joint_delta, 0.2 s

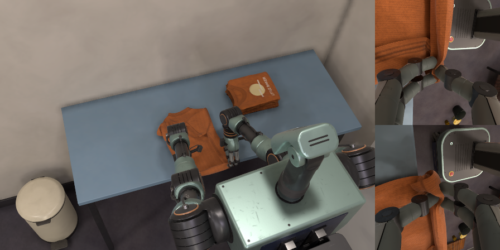R joints 33 -11 39 -2 -93 -170, 478 -105 34, -35 8 -93, -94 2 35, 0, tips 0 -7 141, 12 9 145, -12 10 145. L joints 37 -13 32 -4 -89 10, 483 83 34, -35 -6 -93, -94 2 35, 0, tips 0 5 143, 12 -9 146, -12 -7 145. Torso joints 871. Base. Camera -249 382 1616, 51 -20 -84, -36 -93 1

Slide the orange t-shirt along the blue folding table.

R499500502500499500501t500504499i500495498m500495498 L500500499500501500500t500494497i500506497m500505498 B500500500
